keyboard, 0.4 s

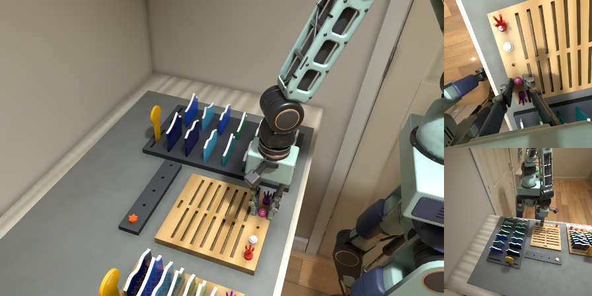R 119 636 531, 0 100 1, -94 0 33, 26. Base. Camera 688, 2 65 76, 100 -4 0

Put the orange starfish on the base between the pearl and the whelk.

> r20
